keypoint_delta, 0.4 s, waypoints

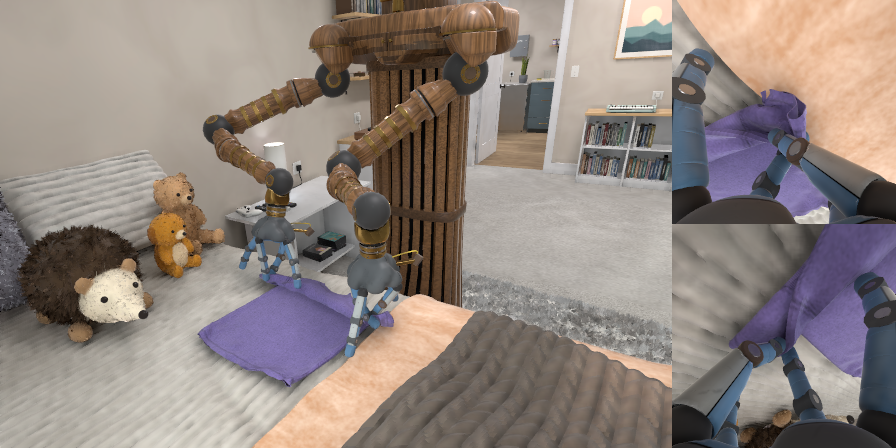R -244 579 1062, -20 94 -26, -55 -33 -77, 0, tips 0 -9 181, 116 0 177, 0 7 183, -115 0 177. L 57 579 798, 0 100 0, 86 0 -51, 0, tips 0 -16 170, 116 0 177, -21 11 165, -129 0 171. Base. Camera 618, -3 37 93, 100 7 0

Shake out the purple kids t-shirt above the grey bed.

R496506495499499496499498497t500536474m500448459 L496504493500501500500501500t500486488i500500500m521522481r500500500
